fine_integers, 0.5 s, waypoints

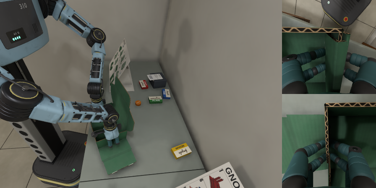R 496 -125 824, 0 -1 -100, -60 80 -1, 0, tips 18 -10 128, 19 6 128, -19 8 128, -19 -8 129. L 353 46 803, -1 0 -100, -61 80 0, 13, tips 19 16 109, 19 -13 113, -19 -13 113, -19 15 114. Base. Camera 662 -506 1524, -7 75 -66, 98 17 8
49618,-12520,82383,9836,-29813,146,0,1771,-1046,12833,1857,556,12759,-1857,823,12842,-1857,-820,12886,35298,4606,80346,9996,-29673,-25,1293,1857,1613,10931,1857,-1300,11341,-1857,-1346,11309,-1857,1511,11429,0,0,0

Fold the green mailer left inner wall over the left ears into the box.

50147,-13241,91183,9838,-29817,149,2509,1874,-2376,13050,1857,2268,12992,-1857,2179,12987,-1857,-2212,13000,35034,4966,79746,9955,-29677,-20,0,1857,372,9836,1857,1029,9370,-1857,988,9368,-1857,-1022,9153,3,6,0
